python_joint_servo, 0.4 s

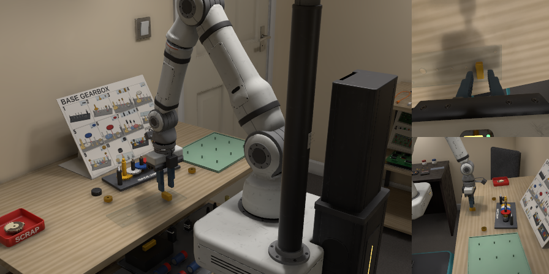R joints 4 31 131 -1 19 6, 450 -27 812, 0 -1 -100, -16 -99 1, 28. Torso joints 480. Base. Camera -466 941 1511, 57 -73 -37, -79 -61 0
arm.servo_j([0.066, 0.537, 2.281, -0.018, 0.324, 0.111])
arm.gripper.move(0.028)
torso.move(0.480)
base.move(0.000, 0.000, 0.000)

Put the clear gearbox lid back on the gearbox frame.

arm.servo_j([0.064, 0.556, 2.280, -0.011, 0.309, 0.099])
